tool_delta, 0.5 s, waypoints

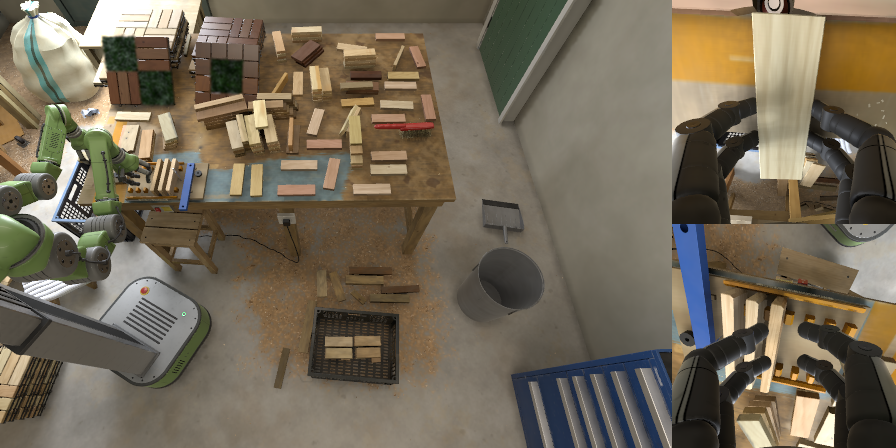R -757 1222 816, 12 99 6, -97 13 -22, 27, tips 18 -22 146, 18 21 146, -18 21 146, -18 -21 146. L -1059 1326 1005, 0 100 0, 8 0 -100, 43, tips 18 30 146, 18 -30 146, -18 -30 146, -18 29 146. Base. Camera 2091, 1 89 45, 100 -2 0

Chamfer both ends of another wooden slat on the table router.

R482546472521464409501t500499501i500501501m500501501r500499501 L500463498500500499485t500474491i500537485m500538484r500462484 B500500500
